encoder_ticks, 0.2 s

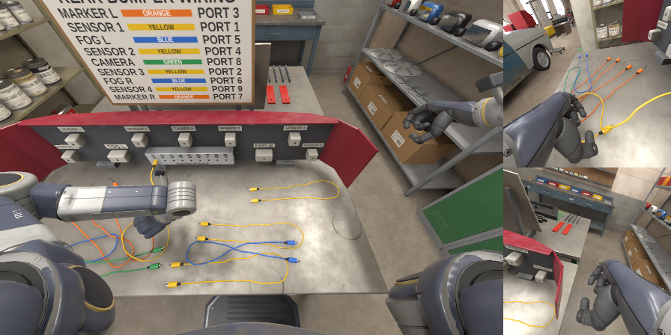R joints 76 71 -45 84 79 -90 13, 488 -438 1099, 6 37 -93, 99 -16 0, 14, tips 17 26 106, 17 68 107, 6 43 74, -10 41 65, -21 40 59. L joints 51 77 -119 120 -126 114 22, 333 305 878, 34 17 -92, 46 -89 0, 15, tips 17 -26 106, 17 -68 107, 6 -43 74, -10 -40 66, -22 -39 59. Torso joints 580. Base. Head 0 52. Camera 109 -2 1434, 61 0 -79, 0 -100 0
2918,2858,1530,3008,2943,1023,2191,14,17,26,106,17,68,107,6,43,74,-10,41,65,-21,40,59,2625,2928,697,3418,618,3347,2293,15,17,-26,106,17,-68,107,6,-43,74,-10,-40,66,-22,-39,59,580,0,0,2048,2047,2640

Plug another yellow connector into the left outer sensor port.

2918,2858,1531,3008,2943,1023,2191,15,17,26,106,17,68,107,6,44,73,-10,41,65,-21,40,58,2589,2924,652,3377,641,3300,2345,15,17,-25,106,17,-69,108,6,-43,75,-10,-40,66,-21,-39,60,580,0,0,2048,2045,2639
